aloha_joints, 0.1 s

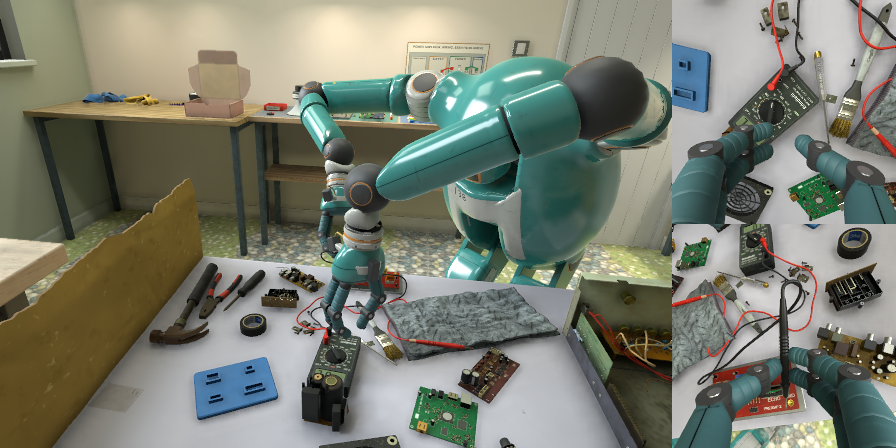R joints 74 80 -70 133 -124 42 -42, 431 -139 84, 32 47 -82, 59 -78 -21, 4, tips 0 -10 145, 12 11 146, -12 11 147. L joints 123 42 -112 82 -74 58 -127, 578 88 94, 8 0 -100, -99 11 -8, 20, tips 0 19 146, 12 -18 147, -12 -18 147. Torso joints 400. Base. Camera 939 509 525, -55 -72 -41, -80 60 2
[2.147, 0.741, -1.951, 1.436, -1.297, 1.010, -2.210, 0.16, 0.000, 0.019, 0.146, 0.012, -0.018, 0.147, -0.012, -0.018, 0.147, 1.288, 1.404, -1.222, 2.325, -2.158, 0.742, -0.734, 0.03, 0.000, -0.010, 0.145, 0.012, 0.011, 0.146, -0.012, 0.011, 0.147, 0.400, 0.000, 0.000, 0.000]

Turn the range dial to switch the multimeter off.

[2.078, 0.630, -1.900, 1.189, -1.220, 1.123, -2.480, 0.16, 0.000, 0.019, 0.146, 0.012, -0.018, 0.147, -0.012, -0.018, 0.147, 1.288, 1.404, -1.222, 2.327, -2.159, 0.742, -0.733, 0.00, 0.000, 0.005, 0.137, 0.012, -0.001, 0.141, -0.012, -0.001, 0.142, 0.400, 0.000, 0.000, 0.000]
